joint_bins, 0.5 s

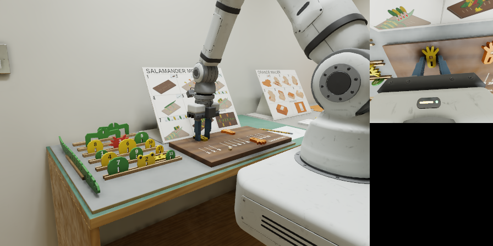R joints 6 34 120 0 26 -6, 512 -50 39, 0 0 -100, -2 -100 0, 33. Torso joints 546. Base. Camera -97 521 293, 76 -61 -24, -62 -78 2

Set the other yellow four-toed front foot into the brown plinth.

103 105 134 128 144 155 156 128 128 128 128
